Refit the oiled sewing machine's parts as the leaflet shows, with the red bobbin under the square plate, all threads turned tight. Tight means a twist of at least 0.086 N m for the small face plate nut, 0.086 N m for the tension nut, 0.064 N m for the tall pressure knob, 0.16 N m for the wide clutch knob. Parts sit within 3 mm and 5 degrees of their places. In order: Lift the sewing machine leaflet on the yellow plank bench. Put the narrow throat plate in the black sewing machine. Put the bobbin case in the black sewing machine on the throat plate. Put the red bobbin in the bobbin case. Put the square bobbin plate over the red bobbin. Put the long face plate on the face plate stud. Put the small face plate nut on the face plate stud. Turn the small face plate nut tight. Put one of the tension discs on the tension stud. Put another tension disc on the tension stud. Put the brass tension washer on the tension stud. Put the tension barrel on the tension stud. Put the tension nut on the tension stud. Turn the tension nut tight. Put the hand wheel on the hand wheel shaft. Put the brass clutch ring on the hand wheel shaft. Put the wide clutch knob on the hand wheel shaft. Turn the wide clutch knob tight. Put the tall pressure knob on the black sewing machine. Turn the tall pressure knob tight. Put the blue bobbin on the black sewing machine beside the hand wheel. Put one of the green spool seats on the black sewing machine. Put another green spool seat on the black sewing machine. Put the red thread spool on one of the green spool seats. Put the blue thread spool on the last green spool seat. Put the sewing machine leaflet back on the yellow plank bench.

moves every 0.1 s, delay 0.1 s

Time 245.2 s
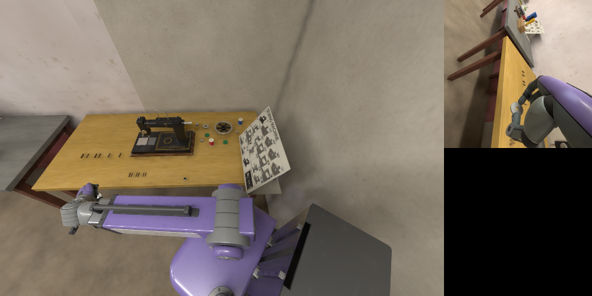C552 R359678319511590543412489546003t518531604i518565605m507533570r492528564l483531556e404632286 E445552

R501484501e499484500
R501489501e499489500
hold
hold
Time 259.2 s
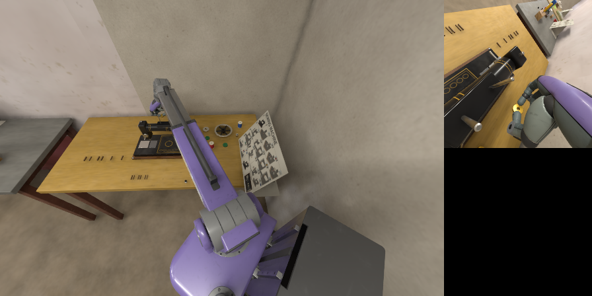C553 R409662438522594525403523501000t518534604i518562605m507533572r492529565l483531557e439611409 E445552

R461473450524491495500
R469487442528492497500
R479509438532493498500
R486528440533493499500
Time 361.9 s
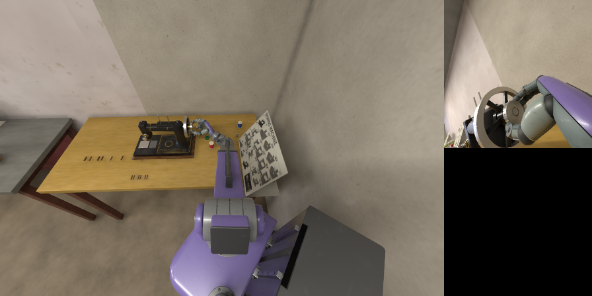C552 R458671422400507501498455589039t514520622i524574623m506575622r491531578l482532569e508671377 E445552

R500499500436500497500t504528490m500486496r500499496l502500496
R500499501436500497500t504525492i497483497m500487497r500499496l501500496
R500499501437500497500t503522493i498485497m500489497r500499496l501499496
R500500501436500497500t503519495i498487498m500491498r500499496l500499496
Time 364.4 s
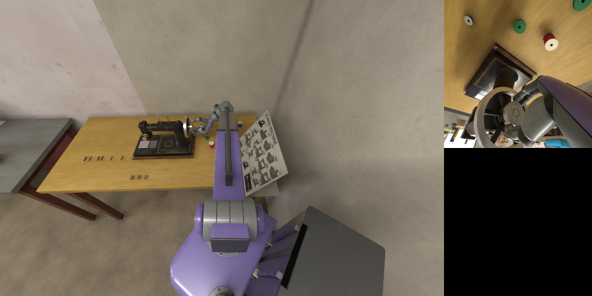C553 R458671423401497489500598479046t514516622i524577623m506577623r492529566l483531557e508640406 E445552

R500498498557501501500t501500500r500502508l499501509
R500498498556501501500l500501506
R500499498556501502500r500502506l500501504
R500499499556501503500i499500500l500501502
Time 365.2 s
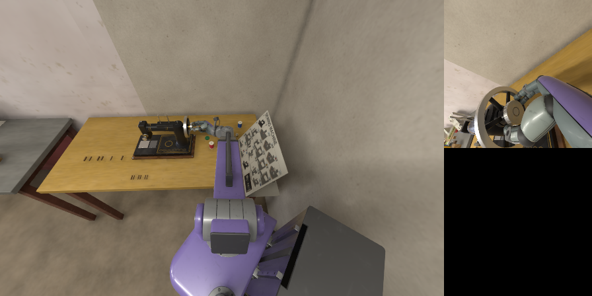C552 R458671422401509494497525597051t515515622i523580623m506580623r492531577l482532569e508654374 E445552

R501501499556501503500
R501501500552501503500
R500500500543500503500
R500500500530500502500
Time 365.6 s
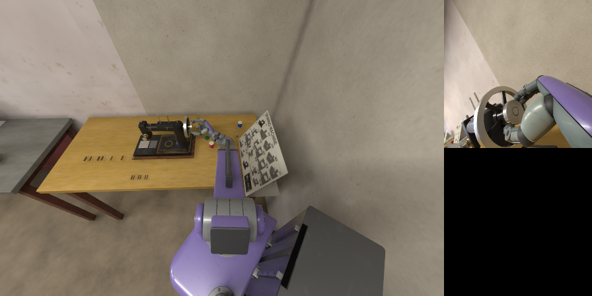C552 R458671422400509502498453588051t515515622i523580623m506580623r492532578l482532570e508671376 E445552

R500500499515500502500
R500499499505500501500
hold
hold
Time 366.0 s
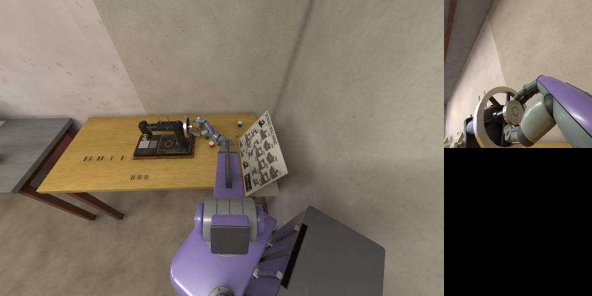C553 R458671422400506504499431572051t515515622i523580623m506580623r492532578l482532570e508678381 E445552

R500500500499499500500t500501500i500501500m500498500
Rt500504500i500498500m500495500
R499499500499500500500t500504500i500494500m500495500
R499499499499500500500i500492500m500495500
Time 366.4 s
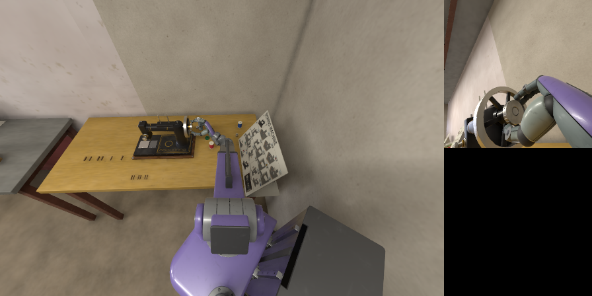C552 R458671422400506504498431573048t515516622i523580623m506578623r492532578l482532570e508678381 E445552

R500499499498500500500t500502500i500498500m500499500
R500500499495500500500i500499500
R500500500489500500500t500502500
R500499500479500499500t500501500i500496500
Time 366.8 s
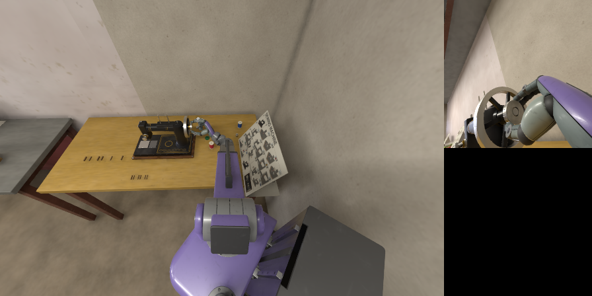C553 R458671422400506504499434575043t515519622i524576623m506576623r492532578l482532570e508677380 E445552

R500499500462500498500t501513497i499489499m500492498r500499498l500500499
R499499500447500498500t503526492i498483497m499485496r500499496l501499497
R499499500439500498500t503529490i498481496m499484495l502499496
R500499500436500497500t503524492i498484497m500487496r500499496l502499496
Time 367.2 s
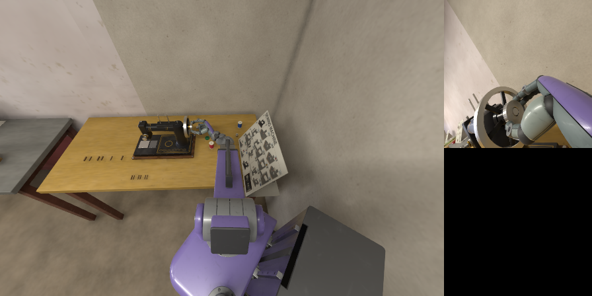C552 R458671422400508499497474596038t515521622i524574623m506575623r492531576l482531569e508667374 E445552

R500499501436500497500t502521494i498486498m500489497r500499496l502500496
R500500501436500497500t502519495i498487498m500490497r500499496l501499496
R500500501436500497500t502516496i498488498m500491498r500499496l501499496
R500500501435500497500t502514496i498490498m500493498r500499496l500500497
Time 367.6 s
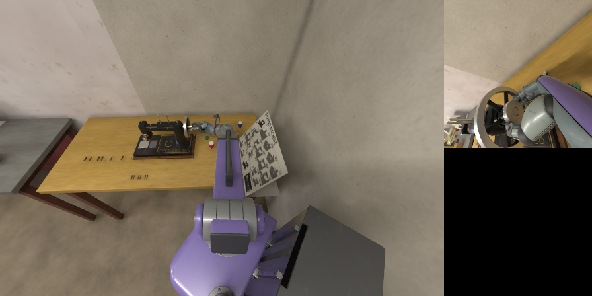C553 R458671422400506493497556583038t515521622i524574623m506575623r492530572l484530563e508648377 E445552

R500501500436499497500t502512497m500494499r500499496
R500501500436499497500t502511498i499491499r500499496l500501498
R500501500436499498500t502516496i499489499m500492498r500499496
R500500500438499498500t502521494i498488498m500491497r500500496l500501498
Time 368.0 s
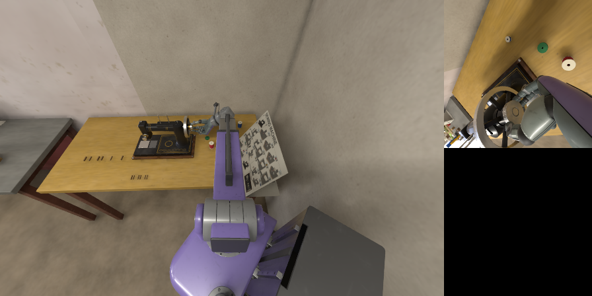C553 R458671422401500490499599510039t515520622i524574623m506574623r492529568l483530559e508639396 E445552

R500500500448499499500t502520494
R500500500460499499500t502518495i498489498m500492498r499500497
R500500500478499500500t503517496r499500498
Rt503519495
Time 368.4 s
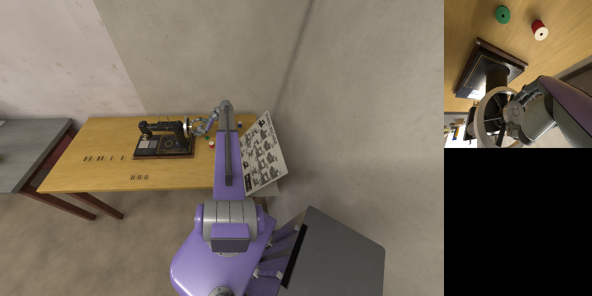C553 R458671422400496492501581442038t514520622i524573623m506574623r492528565l483531557e508644415 E445552

hold
Rt503516496i499490498m500493498
Rt503512497i499492499m500494498l501500500
Rt502506499i499496500m500497499r500500499
Rt500501500i499500500m500499500r500500501l500500501
R500500500504500500500t500499500m500501500r500500501l500500501
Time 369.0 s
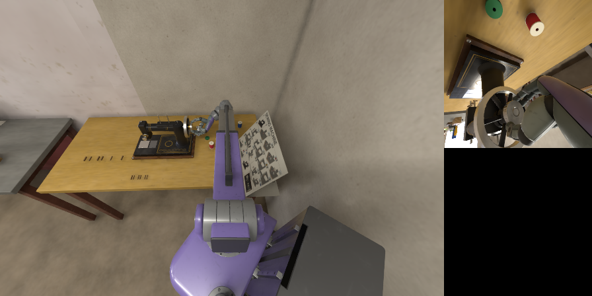C552 R458671423401494491501577436040t514520622i524574623m506575623r492528564l483531556e507645417 E445552

R500499499510500500500i500501500r500500499
R500499499523500501500m500501500r500500499
R500498499539500502500t500499500i500501500m500501500
R500498499551500502500t499496500i500504500m500504500r500500501
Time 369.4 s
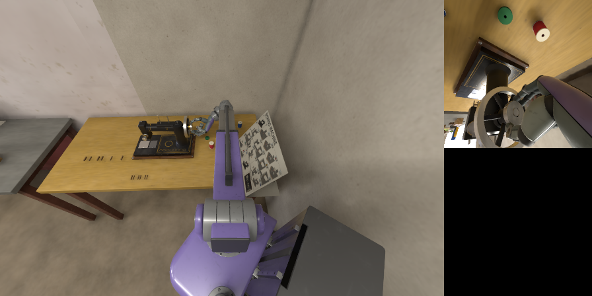C553 R458671423401495490501589454043t515518622i524576623m506576623r492528565l482531557e508643414 E445552

R500498499556501501500t500496500r500501506l500501504
R500498499556501501500t501498500i500503500l500500508
R500498498556501502500l500501510
R500498498556501502500i500501500r500501504l500500506
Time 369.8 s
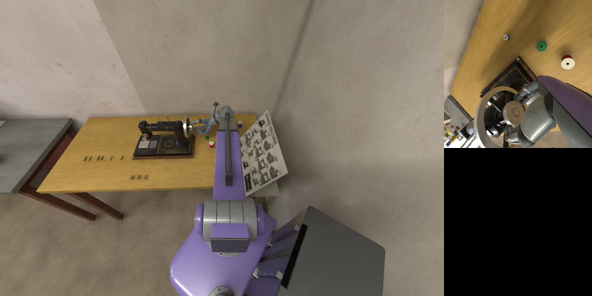C552 R458671423401502488499597526050t515515622i524579623m506580623r492529570l482531563e508639395 E445552

R500499498557501502500l500501505
R500499499556502502500r499501503l500500504
R501500498556502502500r499501503l500501504
R501500498556502502500r499501503l500501502
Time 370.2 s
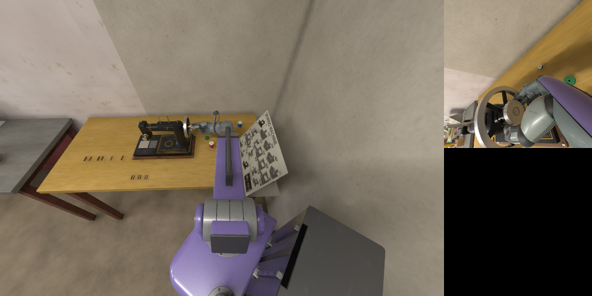C552 R458671422401507492497551586050t515515622i524580623m506580623r492530575l482532569e508647378 E445552

R501500499556501502500l501501502
R500500499556501503500
R500500499556501503500
R500501499552501503500
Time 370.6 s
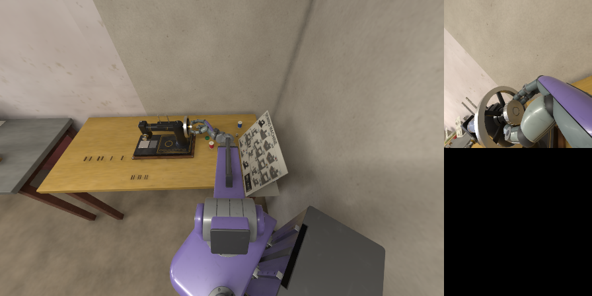C552 R458671422400509499497479598050t515515622i524580623m506580623r491531578l482532571e508663373 E445552

R500501500545501502500
R500500500531500502500
hold
hold
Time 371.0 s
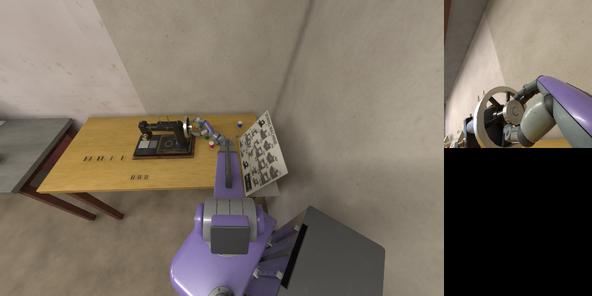C552 R458671422400507504498432573050t515515622i524580623m506580623r491531578l482532571e508676380 E445552

hold
Rt500501500m501498500
Rt500504500i500496500m501495500
Rm500495500
R500500500499500500500i500496500m500495500
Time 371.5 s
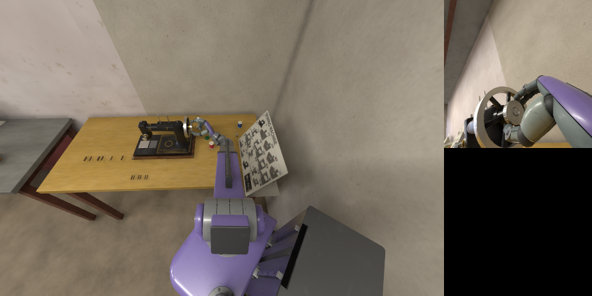C552 R458671422400506504499431573047t515516622i524579623m507578623r491531578l482532571e508677381 E445552

R500500500498500500500t500502500i500495500m500499500
R500500499495500500500
R500499499489500500500t500502500i500499500
R500499499480500499500t500504500
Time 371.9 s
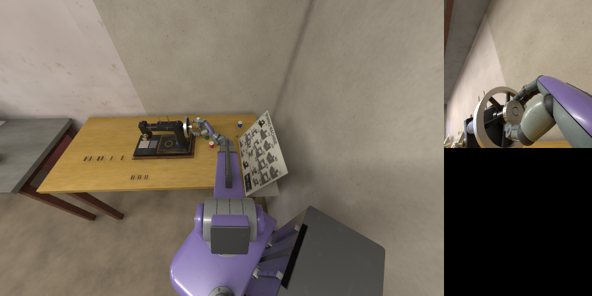C552 R458671422400506504499434575042t515519622i524575623m507576623r491531578l482532571e508677380 E445552

R500499500463500498500t501512497i499490498m500492498r500499498l501500499
R499499500447499498500t503525492i498483497m499486496r500499496l501499496
R499499501438500498500t504531489i497479496m499482494l502499496
R500499501437500497500t504529490i497481497m499483495r500499496l502499496
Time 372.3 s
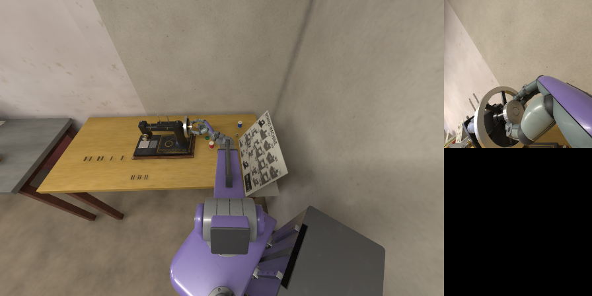C552 R458671422400508499497474597038t515521622i524574623m507575623r491531577l482532569e508667374 E445552

R500499501436500497500t503527491i498482497m500485496r500499496l502500496
R500500501436500497500t502525492i498484497m500487496r500499496l501499496
R500500500436500497500t502520494i498487498m500489497r500499496l501499496
R500500500436500497500t502515496i498489498m499492498r500499496l501500496
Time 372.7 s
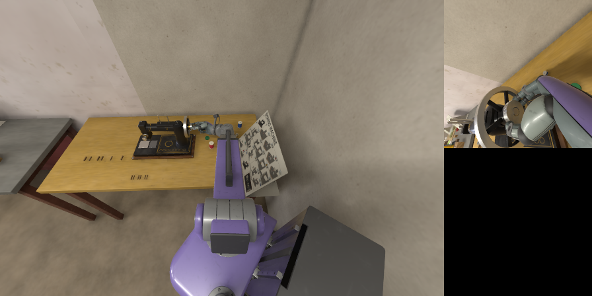C552 R458671422400506492497557582038t515521622i524573623m507574623r491530573l483531563e508648377 E445552

R500501500436500497500t502512497i499491498m500494498r500499496l501500497
R500501500437499497500t501510498i499492499m500495499r500499496l500500498
R500501500437499498500r500500496l500500498
R500501500439499498500t501517496i498490499m499492498r500500496
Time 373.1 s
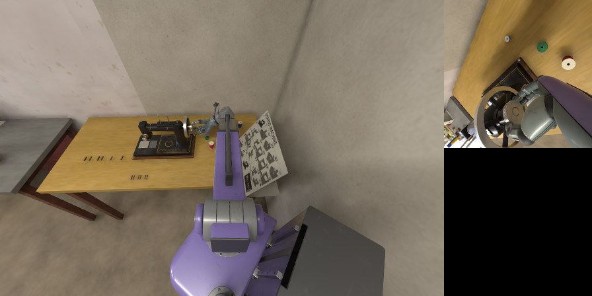C553 R458671422401500490499600509039t515520622i525573623m507574623r492528568l483530559e508639396 E445552

R500500500447499498500t502519495i498489499m499491498
R500500500461499499500t502520495i498488498m500490498r500500497l501501500
R500500499477499500500t502519495
Rt502516496i499489498m500491498
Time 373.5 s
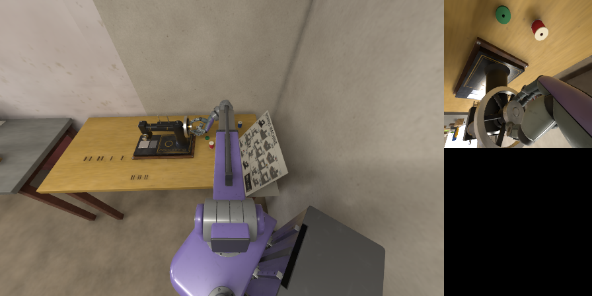C553 R458671422400495491501581442038t514520622i524573623m506574623r492528566l483531557e507644415 E445552

Rt502513497i499492499m500494498r500501497
Rt502510498i499493499m500495498
Rm500495499
Rt501505500i499497500m500497500r500500499l500500501
Rt500501500i500499500m500500501r500500501l500500501
R500499500504500500500t500500499i500501500m500501500l500500501
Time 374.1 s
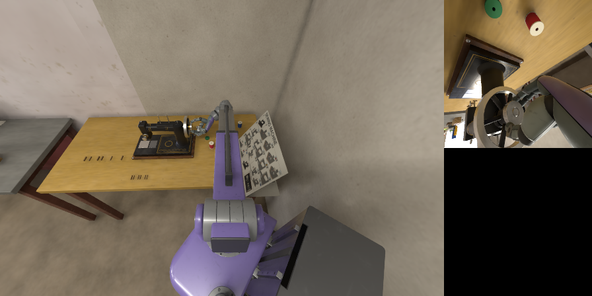C553 R458671422401494491501577436040t514519622i524573623m507574623r492529564l483531556e507646417 E445552

R500499500511500500500t500500499l501500500
R500499500524500501500t500499500i500501500
R500499499539500502500i500501500m500501500
R500498499551501502500t500495501i500505500m500505500l500500501
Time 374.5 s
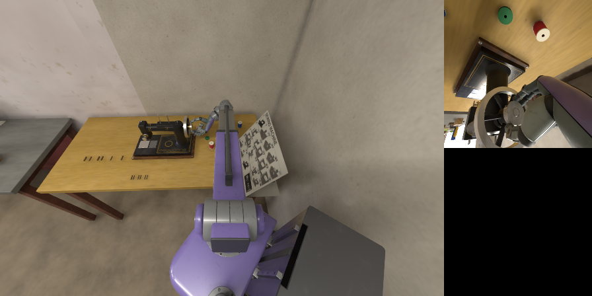C553 R458671423401495490501589454043t514517622i525575623m506576623r492529565l483531556e507643414 E445552

R500497499556501502500t500497500i500506499r500500503l499500502
R500498499557501501500i499504500l499500507
R500498499557501501500t501501500r499502509l499501510
R500498498556501502500r499501505l500500506
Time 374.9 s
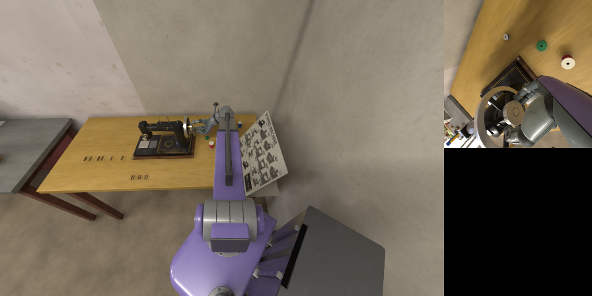C552 R458671423401502488499597526051t514514622i524581623m507580623r492529569l482531561e508639395 E445552

R500499498556501502500l500501503
R500499498556502502500r500501503l500501502
R500500498556502502500
R501500498556501503500r500501503l500501503
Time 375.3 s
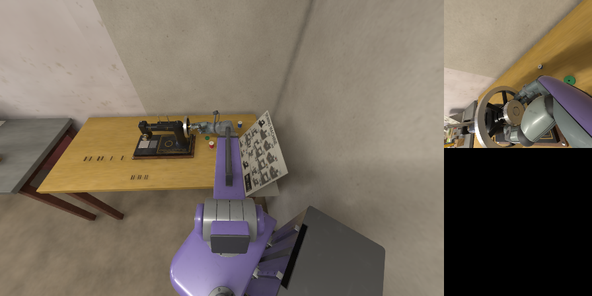C552 R458671422401507492497551586050t515515622i524581623m507581623r491531575l482532566e508647378 E445552

R501500499556501503500r500500502l500500504
R501500500556501503500r500500502
R500501499557501503500l500500501
R500501500552501503500l500500501
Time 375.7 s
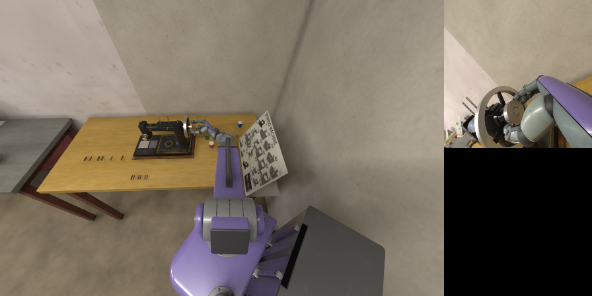C552 R458671422400509499497478598050t515515622i524581623m507581623r492531578l482532570e508663373 E445552

R500501500544501503500
R500500500530500502500
R500500499515500502500
hold
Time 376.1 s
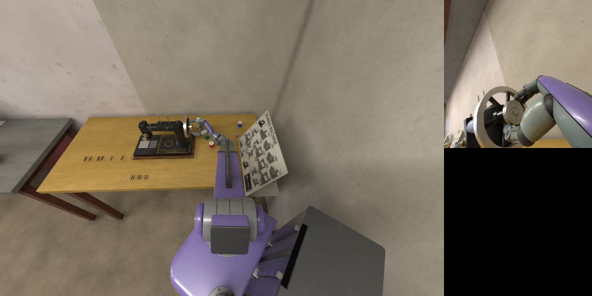C553 R458671422400507504498432573050t515515622i524581623m507581623r492531578l482532570e508676380 E445552

hold
hold
Rt500502500m500495500
Rt500504500i500497500m500494500
R500499500499500500500i500493500m500494500
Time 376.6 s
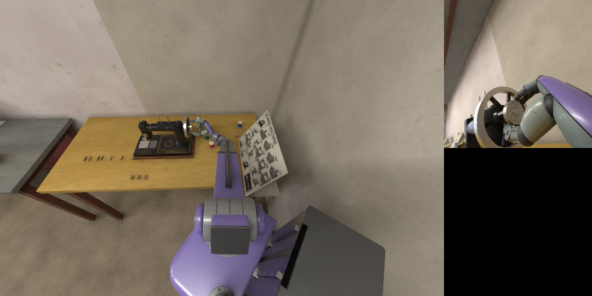C552 R458671422400506504499431572049t515516622i524581623m507579623r492531578l482532570e508678381 E445552

Ri500492500m500499500
R500500500498500499500m500499499
R500500499495500499500t500502500
R500500499489500499500t500503500
